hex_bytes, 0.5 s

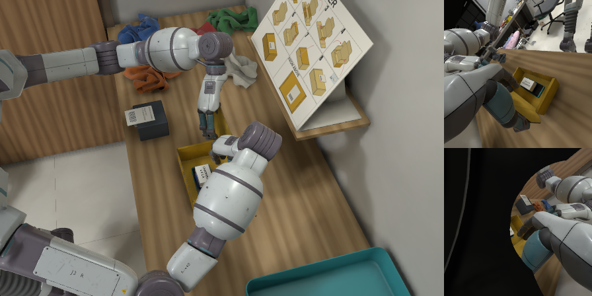R 26 1061 779, 14 99 9, -71 4 70, 87, tips 21 5 153, 30 112 154, 6 112 154. L -30 1061 965, 16 99 0, 21 -3 98, 89, tips 21 -3 153, 30 -112 154, 6 -112 154. Base. Camera 1239, 0 78 63, 100 0 0

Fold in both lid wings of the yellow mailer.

8447FC7E38097EA9F696B7FC8CD8007FF71D80080171E80184C8047DB7FF7EB6088FB7FE7328007FF8E28008018DF801800800800
